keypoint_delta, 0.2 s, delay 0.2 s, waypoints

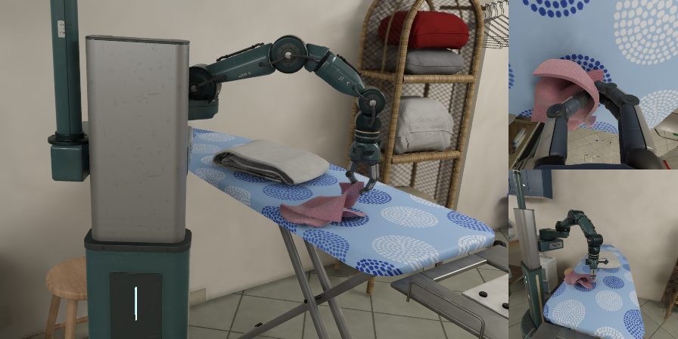R 298 412 1258, 1 100 -1, 82 -1 -57, 0, tips 0 -7 122, 10 7 123, -10 8 123. Camera 1385, 2 29 96, 100 -6 0

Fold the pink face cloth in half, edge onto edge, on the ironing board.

R543493467529501494520498498t500500501i500499500m500499499
